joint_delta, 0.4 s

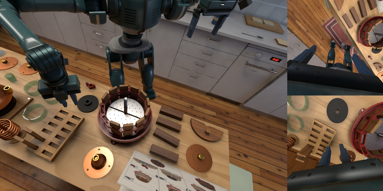R joints 117 70 -122 102 -83 82 29, 435 -388 193, 0 -1 -100, 1 100 -1, 27. L joints 134 40 -103 104 -54 97 -117, 386 158 405, 0 0 -100, 0 -100 0, 110. Torso joints 419. Base. Camera 784 -262 653, -53 28 -80, 33 94 11

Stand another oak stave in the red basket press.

R450521514340496491061500 L500499500499500501500500 B500500500
